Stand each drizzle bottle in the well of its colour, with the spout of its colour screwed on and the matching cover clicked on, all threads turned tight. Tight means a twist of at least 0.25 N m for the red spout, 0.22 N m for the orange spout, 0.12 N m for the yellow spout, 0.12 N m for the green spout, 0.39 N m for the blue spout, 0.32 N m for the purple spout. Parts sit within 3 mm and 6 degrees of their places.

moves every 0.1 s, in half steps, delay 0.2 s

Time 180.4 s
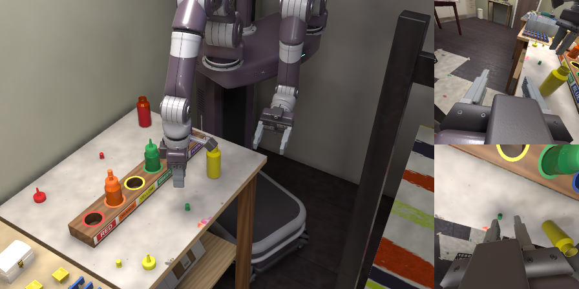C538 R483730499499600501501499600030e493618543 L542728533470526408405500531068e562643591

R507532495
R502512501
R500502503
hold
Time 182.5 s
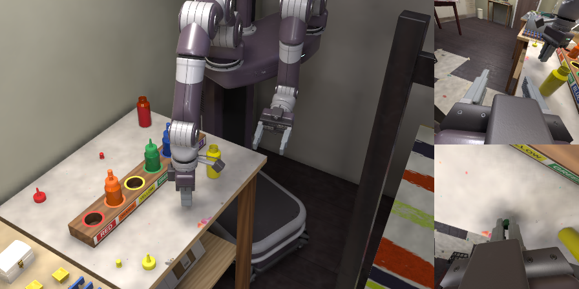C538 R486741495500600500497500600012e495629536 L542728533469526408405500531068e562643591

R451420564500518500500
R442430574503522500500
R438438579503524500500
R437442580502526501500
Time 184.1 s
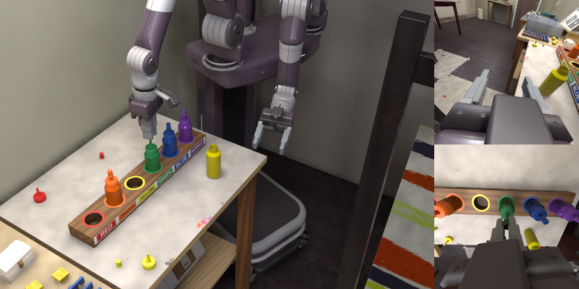C538 R460711527500600500534500594012e486602566 L542727533469526408405500531068e562643591

R500508503
hold
hold
R502506501
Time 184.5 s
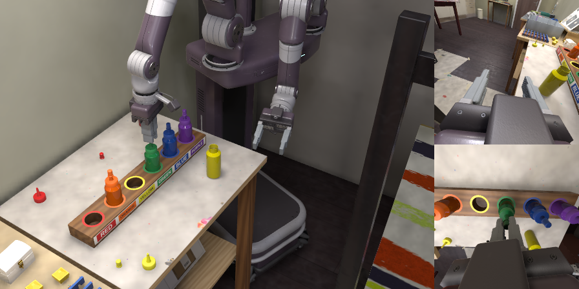C538 R460714527500600500534500594012e485604565 L542728533469526408405500531068e562643591

R502514501
R500514503
R500510503
R502512501
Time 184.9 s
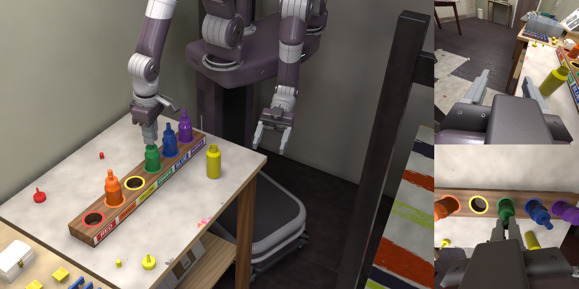C538 R460716527500600500534500594012e484605564 L542727533470526408405500531068e562643591

R502516501
R502520501
R502524501
hold
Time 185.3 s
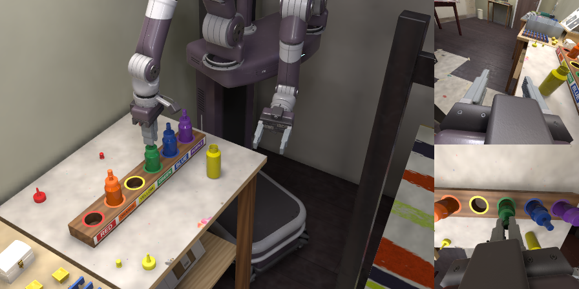C538 R460716527499600499534501594012e484605563 L542727533469526408405500531068e562643591

R503520503
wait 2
R503508503
R503498503501500498516
R503496503
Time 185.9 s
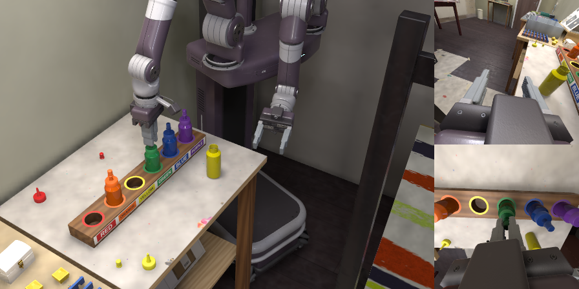C538 R460717527499600499534501594012e484605563 L542727533469526408405500531068e562644591

hold
hold
R500494503
R499488502
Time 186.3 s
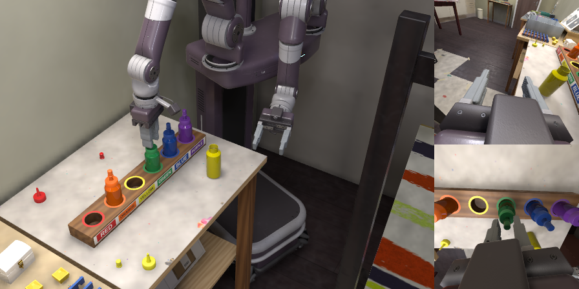C538 R460717527500600500534500594028e484605564 L542728533470526408405500532068e562643591

R500478500500500500522
R501460496500496500500
R503448484499490502500
R504466449497470503500
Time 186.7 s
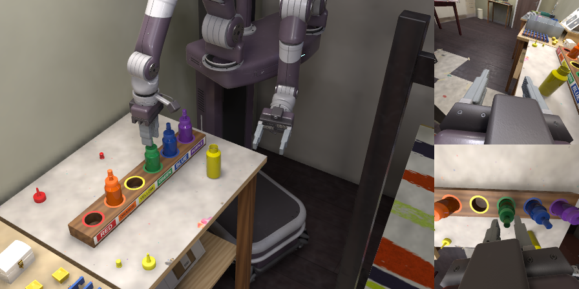C538 R460714527500600500534500594046e485604565 L542727533470526408405500531068e562643591

R504498415495448503500
R506524397492436506500
R507538396491432508500
R507540399491434508500
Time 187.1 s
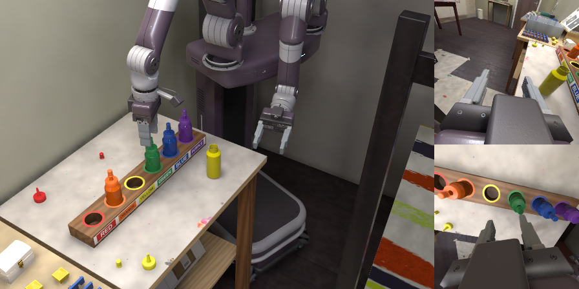C538 R461708516498600497511503599050e487604562 L542727533470526408405500531068e562643591

R506540400491436508500
R508540401491436511500
R507540399490436512500
R507540399490438512500
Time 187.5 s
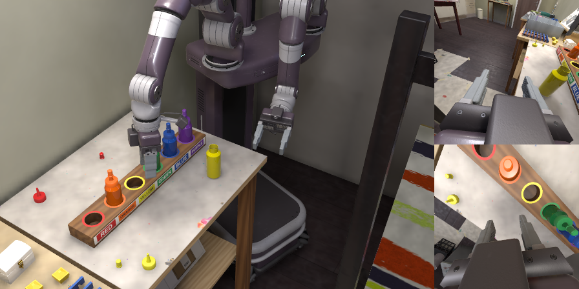C538 R462718490495599489456507589050e486618545 L542727533470526408405500531068e562643591

R507542399491440513500
R506542397491440513500
R506540400491442513500
R507538406491452513500
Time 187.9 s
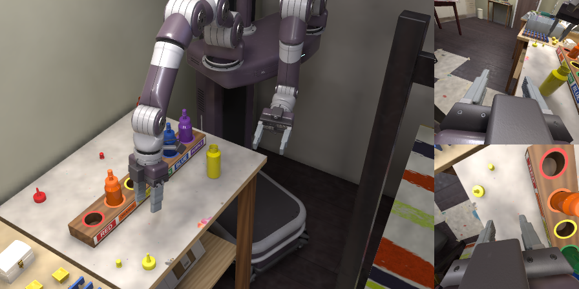C538 R464726470493598482423506564050e487630536 L542728533470526408405500531068e562643591

R504534415494464510500
R502524442495478506500
R502514470495490503500
R501502490
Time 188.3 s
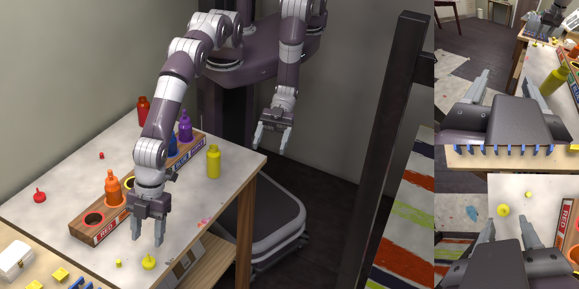C538 R465734449493597476405501532050e487653526 L542728533470526408405500531068e562643591

hold
hold
R500498503500500500500
hold
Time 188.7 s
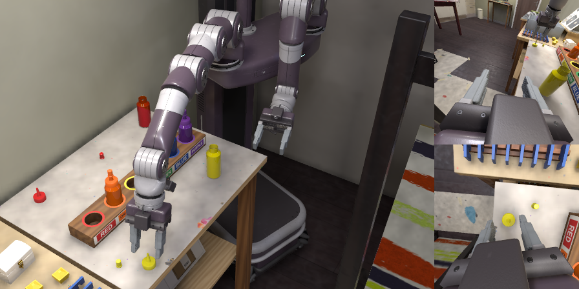C538 R466736445492596473404500527050e488660525 L542727533469526408405500531068e562643591

R500498503
hold
R500500506
R500512506
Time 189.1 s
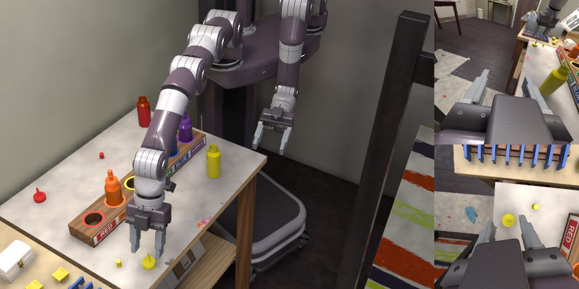C538 R466736445492596474404500527050e488660525 L542728533470526408405500531068e562643591

R500524506
R499534504
R499536504
R500534506
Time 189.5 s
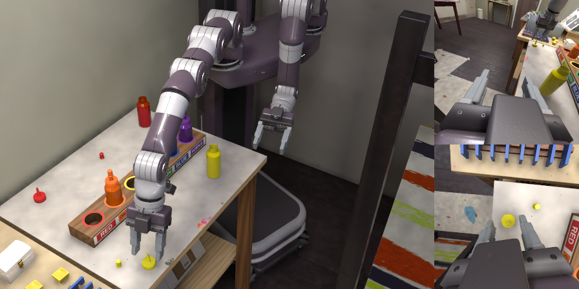C538 R466739445492596474404500527050e488663525 L542728533469526408405500531068e562643591

R500524503
R500514503
R500504506500500500460
R500498506500500500460
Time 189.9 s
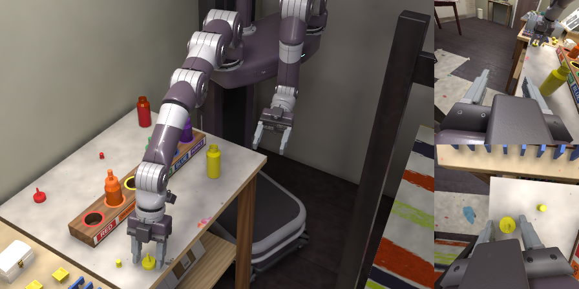C538 R465747445492596474404500527050e487671525 L542728533469526408405500531068e562643591

R502496504500500500467
hold
hold
R499488504
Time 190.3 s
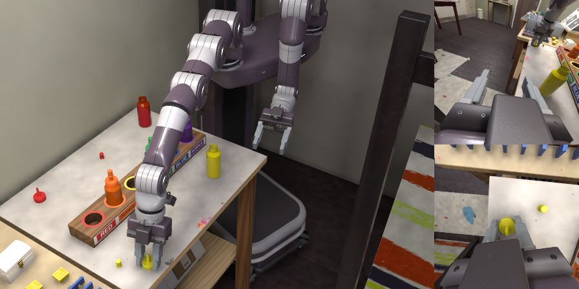C538 R465748445493596474404500527032e487672525 L542728533469526408405500531068e562643591

R502476507499498502500
R512460526502488501500
R524450552506474502500
R535450577513448506500
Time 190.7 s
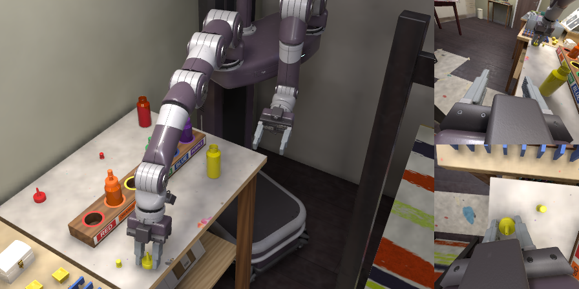C538 R465746445492596473404500527032e487668525 L542728533469526408405500531068e562643591

R543462592519424508500
R543468594520414507500
R543470594520412504500
R545472596519410503500
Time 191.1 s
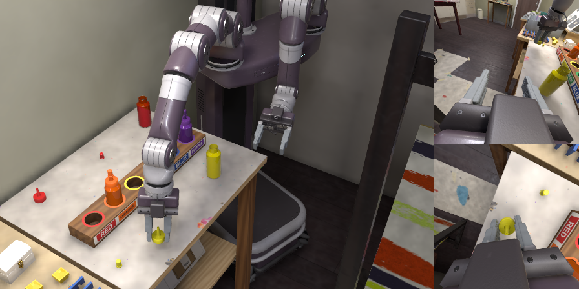C538 R472737460496598478401494489032e489643529 L542728533469526408405500531068e562643591

R543472594517408501500
R542470593515408497500
R544470593512408495500
R544470593512408492500
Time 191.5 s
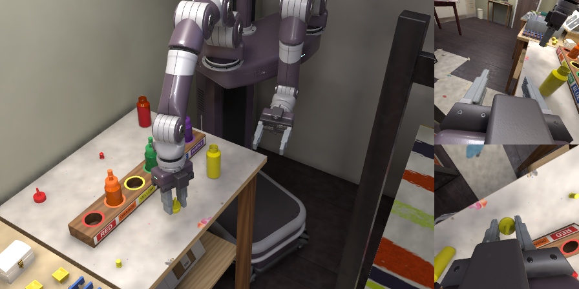C538 R481731480503600491431495428032e492628537 L542728533469526408405500531068e562643591

R543470594511408491500
R542470593510408488500
R541470590509408487500
R541470590507408482500
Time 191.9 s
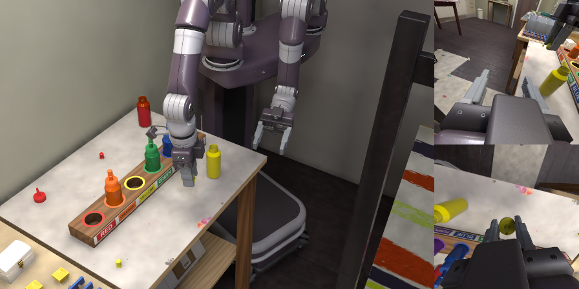C538 R490725500510599503493503400032e496617545 L542728533469526408405500531068e562643591

R540472589506412481500
R540476589506422481500
R539482583506436484500
R526496556503462490500
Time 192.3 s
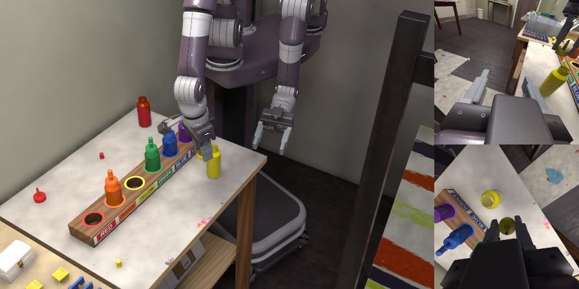C538 R499719520515598515558504419032e499609554 L542728533469526408405500531068e562643591

R512508529501484496500
R504508511
hold
hold
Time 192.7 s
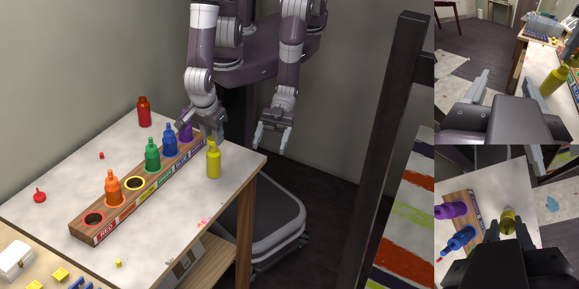C538 R504718532516596522581500441032e502606558 L542727533470526408405500531068e562643591

hold
R502504501500500497500
R503512500501500496500
R503518500501500496500
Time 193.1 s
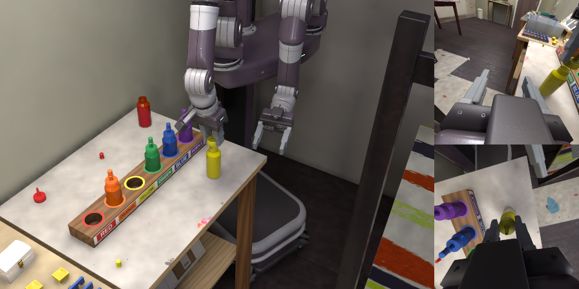C538 R504718532516596522581500441032e502606558 L542728533469526408405500531068e562643591

R502518501500500497500
R502512501
R502510504
hold
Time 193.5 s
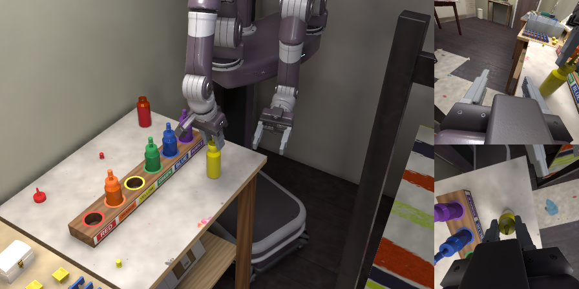C538 R505722532519595523581498441033e501609555 L542728533470526408405500531068e562643591

R500510503501500498500
hold
hold
R502498504
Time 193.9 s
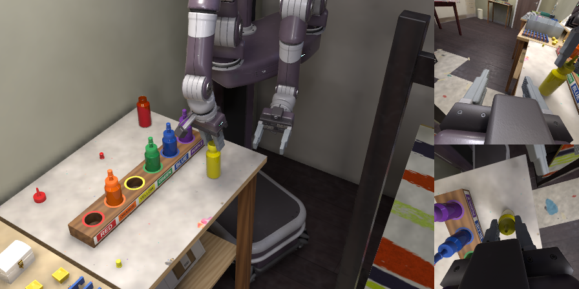C538 R505723532519596523581498441033e500609555 L542728533470526408405500531068e562643591

R503492505
R503490505
R503494505
R502498504
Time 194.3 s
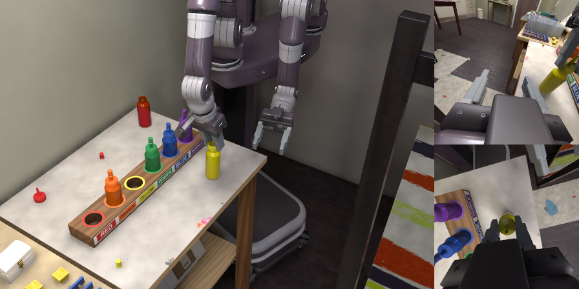C538 R505722532519595523581498441032e501609555 L542728533469526408405500531068e562643591

R500502503
R502504501
R502506501
R500506503
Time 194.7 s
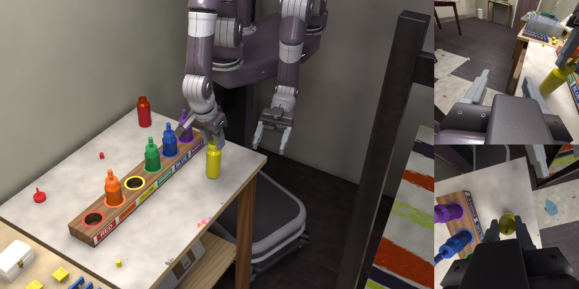C538 R505722532519595523581498441032e501609555 L542727533469526408405500531068e562643591

R500508503
hold
hold
R500500503
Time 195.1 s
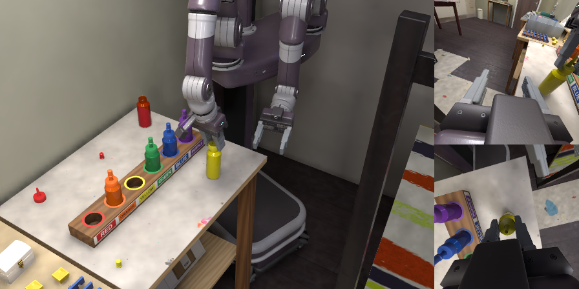C538 R505723532519595523581498441032e501609555 L542727533469526408405500531068e562643591

R502492504
R502490504
R503494505
hold
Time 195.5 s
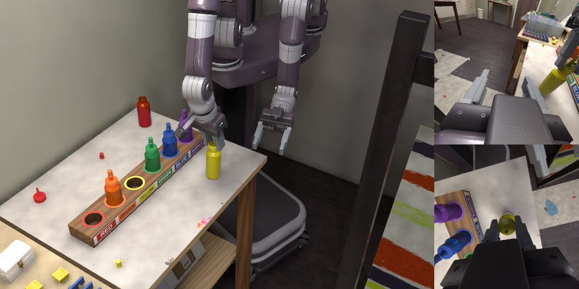C538 R505722532519595523581498441032e501609555 L542728533470526408405500531068e562643591

R500502503
R500504500
R502506501
R500506503
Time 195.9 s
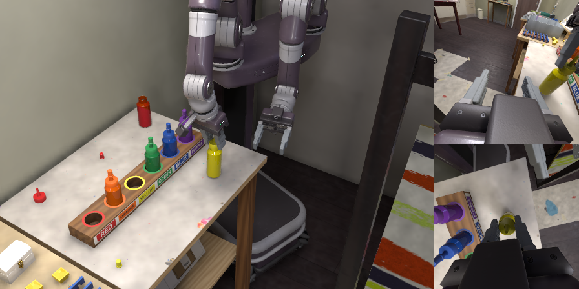C538 R505722533519595523581498441032e501609556 L542727533469526408405500531068e562643591

R500508503
hold
hold
R500500500
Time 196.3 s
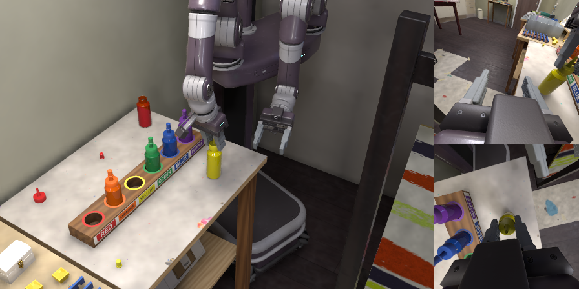C538 R505723532519595523581498441032e501609555 L542727533469526408405500531068e562643591

hold
hold
hold
R500498503
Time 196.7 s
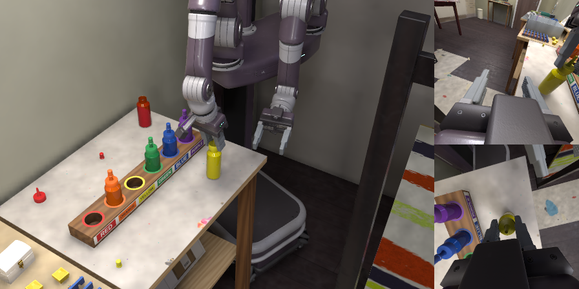C538 R505723532519595523581498441032e501609555 L542728533470526408405500531068e562643591

hold
hold
hold
R500498503500500500513
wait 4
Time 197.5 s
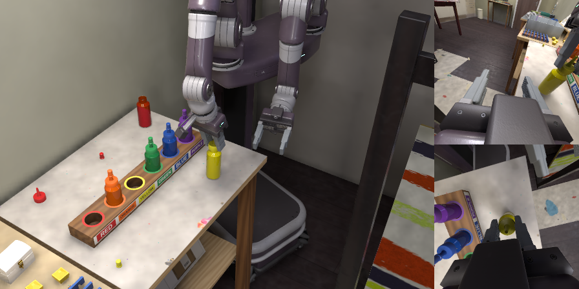C538 R505723532519595523581498441032e501609555 L542728533469526408405500531068e562643591

hold
hold
R500502503496496502500
R500506503489488507500
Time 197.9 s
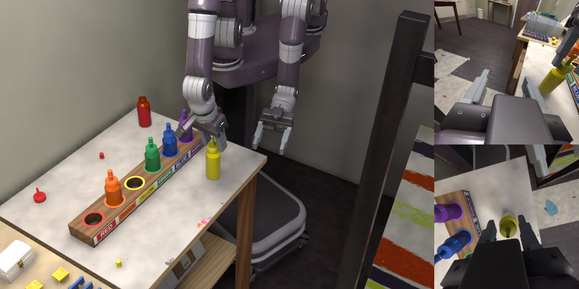C538 R505723532519595523581498441045e501609555 L542728533469526408405500531068e562643591

R500504500480478514500
R500498497470468519500
R498496496470468517500
R500496497476476513500
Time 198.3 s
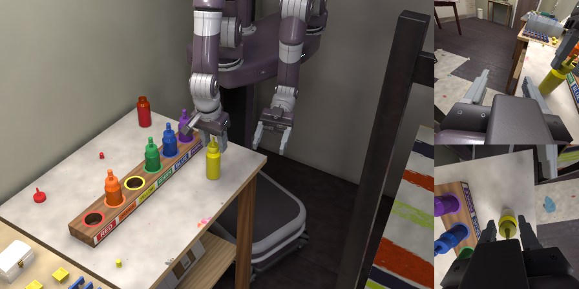C538 R505724532510599514588498452045e503608557 L542728533470526408405500531068e562643591

R500496500486486507500
R500496500496494502460
R500498500499500502460
R500500503500502500460
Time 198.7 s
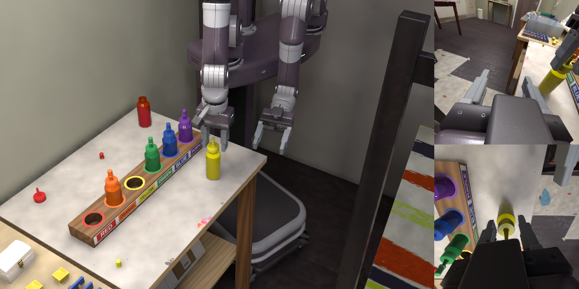C538 R505723531500600500594500467045e507605563 L542727533470526408405500531068e562643591

R500500503500500500500
hold
hold
R503500503500546500500
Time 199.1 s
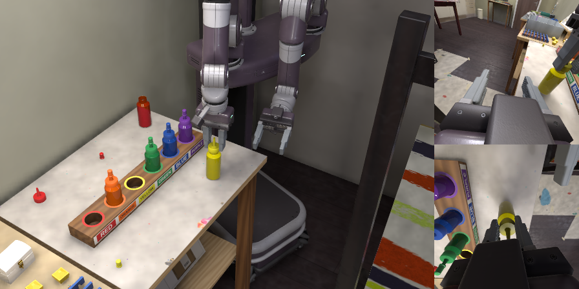C538 R505723531500600500594500467032e507605563 L542728533469526408405500531068e562643591

R506500500500592500500
R505502497500606500500
R505502494500608500500
R504504495500608500500
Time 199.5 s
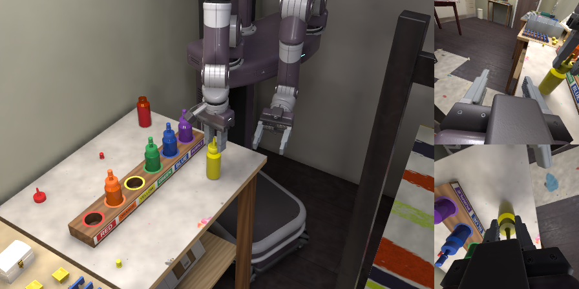C538 R505723530500600500571500429032e507605563 L542727533470526408405500531068e562643591

R502504494500610500500
R501504496500608500500
R500506494500608500500
R497506495500608500500
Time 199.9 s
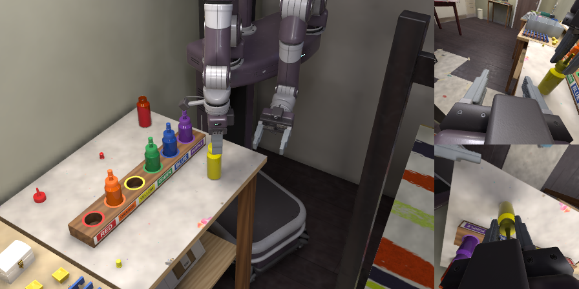C538 R506723529500600500486500401032e508605562 L542728533470526408405500531068e562643591

R497506495500608500500
R495506496500608500500
R494506498498606499500
R493506499498608499500
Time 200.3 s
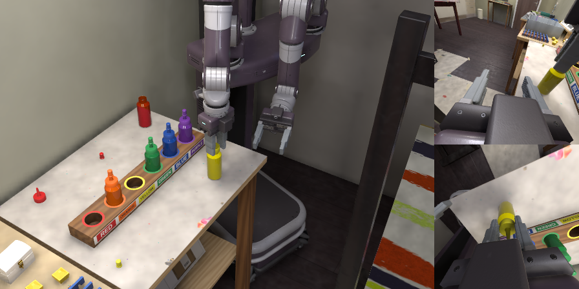C538 R505724527499600501418500443032e507606561 L542727533470526408405500531068e562643591

R493506499498610499500
R493506502498608499500
R493506505499610502500
R495506506499610502500
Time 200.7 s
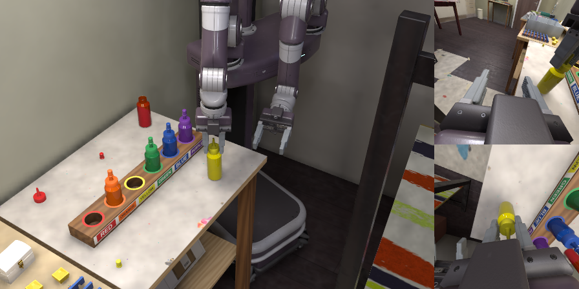C538 R504724527500600500401500510032e506606560 L542728533469526408405500531068e562643591

R494506508500608500500
R494506508498608499500
R495506509499608502500
R499506510499608502500
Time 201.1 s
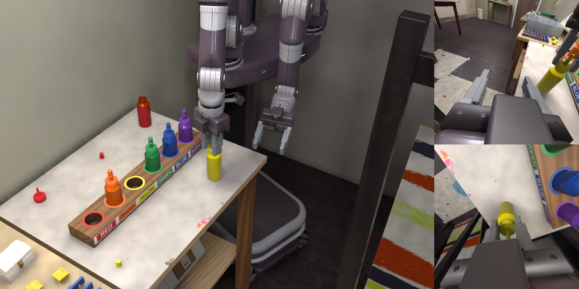C538 R502724528500600501440500580032e506606561 L542727533469526408405500531068e562643591

R501506511499608502500
R501506511499608502500
R502506510500608500500
R502506510500608500500
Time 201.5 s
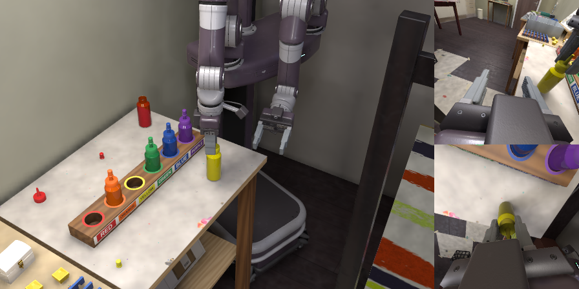C538 R502724529500600500529500596032e505605562 L542727533469526408405500531068e562643591

R505506510499608502500
R506506508500608503500
R508506506502602501500
R503506505502562501500
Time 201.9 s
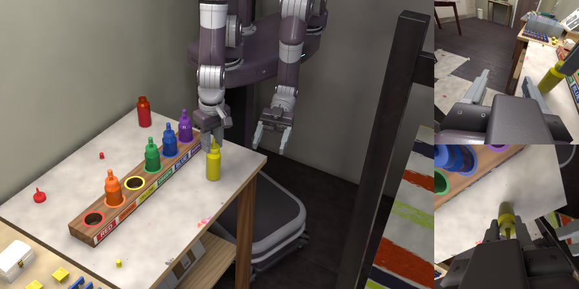C538 R503724530500600499590500544032e506605563 L542727533470526408405500531068e562643591

hold
R500506506502504501500
hold
hold
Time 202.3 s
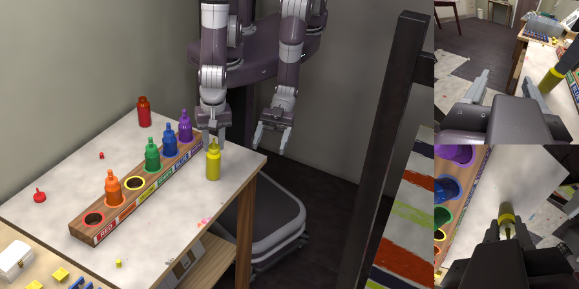C538 R504724531500600499598500519032e506605563 L542727533469526408405500531068e562643591

R499496504
R502486504502496501500
R508472499500472500500
R515464497500444500500
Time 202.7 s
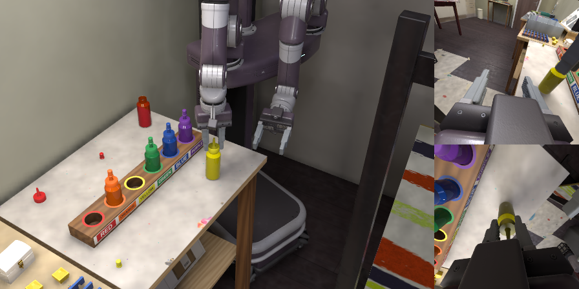C538 R503723531500600500598500518032e506605563 L542728533470526408405500531068e562643591

R518472497500422500500
R518484497501406498500
R518490494501402498500
R520492496500400500500
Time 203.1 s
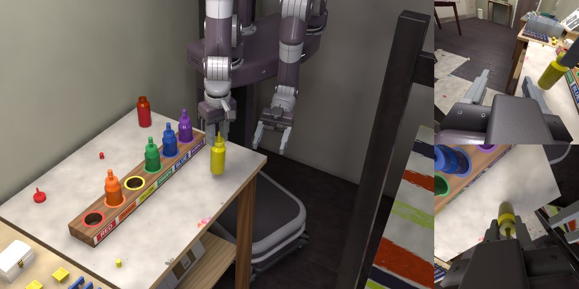C538 R507717530500600500572500569032e508601567 L542727533470526408405500531068e562643591

R520494496500400500500
R520494496500402500500
R520496496500400500500
R518496497500400500500
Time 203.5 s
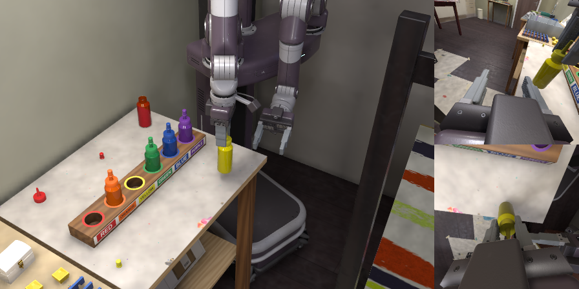C538 R511716528500600500514500599032e510601567 L542727533470526408405500531068e562643591

R518494497500402500500
R520494496500400500500
R520496496500400500500
R520496496501400498500
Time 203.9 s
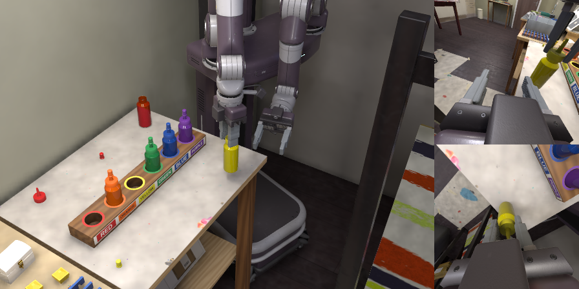C538 R516715527500600499433500575032e513601567 L542727533470526408405500531068e562643591

R520494496500402500500
R520494496500402500500
R518494497500400500500
R518496497500400500500
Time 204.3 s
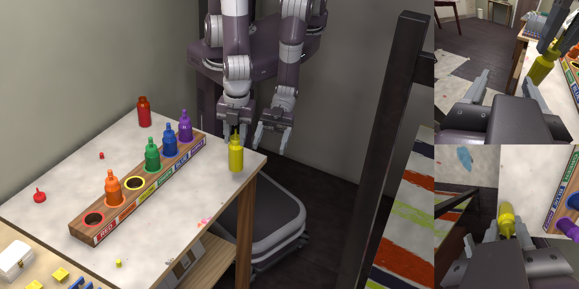C538 R519715526500600499401500517032e514601566 L542728533470526408405500531068e562643591

R520496496500400500500
R520494496500400500500
R520494496499402502500
R521494497499400502500
